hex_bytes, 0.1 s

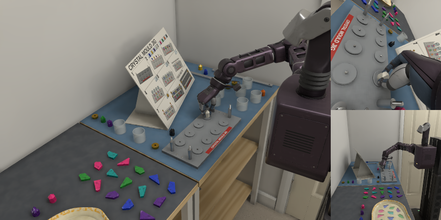R 126 728 1016, -1 100 1, -90 0 -43, 5, tips 13 26 104, 13 50 105, 6 38 53, -9 36 47, -18 35 43. Base. Camera 759, -3 57 82, 100 6 0

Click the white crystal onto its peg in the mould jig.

7FB8037D1800800800FFF800800800800800800800800800800800800800800800800800800
